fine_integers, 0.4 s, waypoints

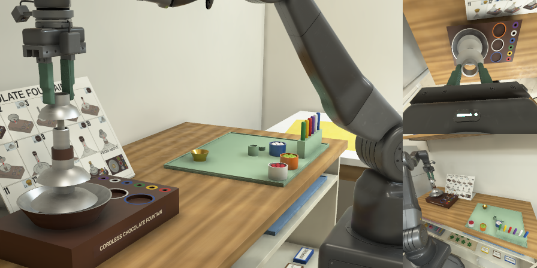R 596 368 1135, 0 0 -100, 0 -100 0, 39. Base. Camera -85 1093 1296, 46 -86 -23, -88 -47 0
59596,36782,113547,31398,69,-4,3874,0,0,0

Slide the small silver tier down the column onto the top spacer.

59535,36732,111668,31400,71,0,3086,6,5,1
